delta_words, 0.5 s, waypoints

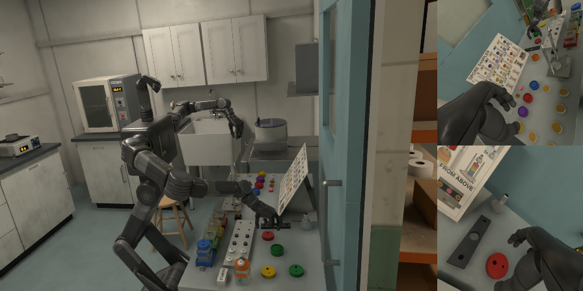R 139 809 1192, 0 100 0, 97 0 -23, 77, tips 15 1 124, 24 92 126, 6 93 125, -10 40 66, -21 39 60. L 48 565 1829, 0 100 0, -60 0 80, 27, tips 15 -26 125, 24 -67 125, 6 -68 125, -10 -40 66, -21 -39 60. Base. Camera 867, -3 32 95, 99 10 0

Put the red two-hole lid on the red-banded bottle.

R left 2 down 35 tipaway 0 close 13t500507500i500493500m500491501r500499499l499500500 L right 0 open 1t500500500m500500500r500500500l500500500 B500500500
